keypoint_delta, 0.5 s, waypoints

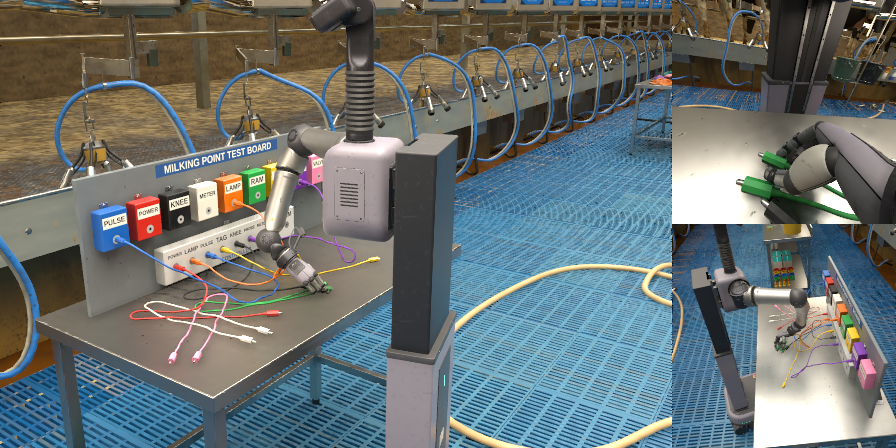R -38 718 1710, 57 78 27, 43 0 -90, 9, tips 13 25 104, 13 56 105, 5 37 62, -8 34 55. Base. Camera 1530, 0 30 95, 100 0 0

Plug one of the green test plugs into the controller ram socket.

R493501519497501505501501497t497497500i499499500m500500500r500500500 B500499500
